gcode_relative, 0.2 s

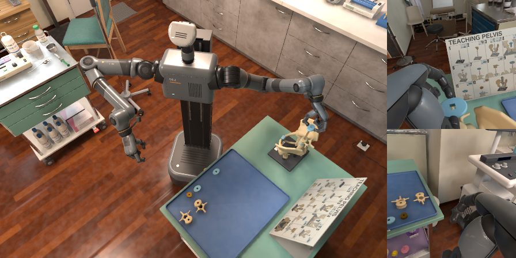R 484 -145 225, -12 44 -89, 99 15 -6, 28, tips 17 16 108, 27 77 109, 6 43 74, -13 40 67. L 231 647 298, 38 -27 -88, -47 -88 7, 16, tips 17 -23 107, 26 -67 109, 6 -44 67, -13 -42 59. Base. Camera 1070 269 1389, -55 -14 -82, -20 98 -3

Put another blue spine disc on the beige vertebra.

T1 G91 G1 X0.0 Y0.0 Z0.0 A0.0 B0.0 C0.0 S27.6
T2 G91 G1 X0.7 Y-0.5 Z0.8 A-0.4 B0.2 C0.1 S13.9
T2 M100 (middle) 0.0 0.1 1.1
